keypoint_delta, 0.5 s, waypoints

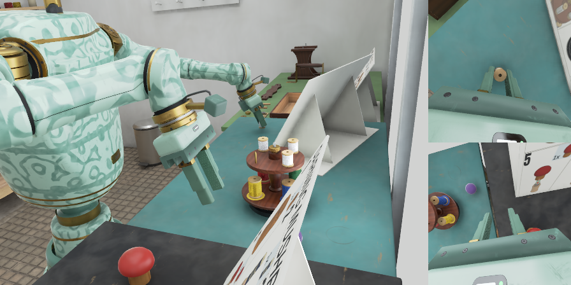R -32 287 511, 32 94 -12, -36 1 -93, 37. L 140 435 1256, 37 93 8, 21 0 -98, 24. Base. Camera 472, -3 37 93, 100 9 0

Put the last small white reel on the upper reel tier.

R500500500 L471430345492500487509500480 B500500500
